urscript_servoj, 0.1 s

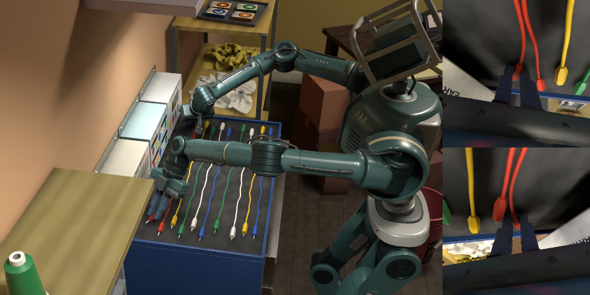R joints 98 18 -122 60 75 -74 111, 657 -266 17, 32 -49 -81, 88 47 7, 13. L joints 98 12 -125 55 -100 73 -68, 663 228 17, 32 48 -81, -88 46 -8, 13. Torso joints 442. Base. Camera 319 1377 1082, 11 -81 -57, -99 -15 3
servoj([1.7024, 0.3203, -2.1292, 1.0396, 1.3062, -1.2935, 1.9313]) # right
rq_move(225) # right
servoj([1.7150, 0.2064, -2.1885, 0.9640, -1.7421, 1.2788, -1.1893]) # left
rq_move(226) # left
set_torso([0.442])
set_base([0.000, 0.000, 0.0000])

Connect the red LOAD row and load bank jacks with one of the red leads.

servoj([1.7022, 0.3124, -2.1247, 1.0343, 1.3081, -1.2991, 1.9315]) # right
rq_move(255) # right
servoj([1.7171, 0.2050, -2.1874, 0.9655, -1.7414, 1.2817, -1.1879]) # left
rq_move(254) # left
